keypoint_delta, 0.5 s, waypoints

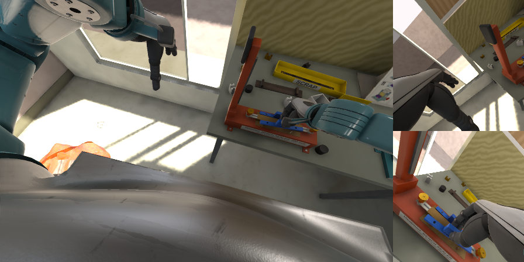R 314 456 256, 0 100 0, 29 0 96, 8, tips 15 33 124, 24 55 126, 7 57 125. L -77 253 292, 0 100 0, -24 0 -97, 96, tips 15 12 123, 21 -106 124, 4 -106 125. Base. Camera 1360, 0 90 43, 100 0 0

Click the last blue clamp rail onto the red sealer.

R500508500502500506498500491t502509497i499495498m499497499 L500500500 B500500500
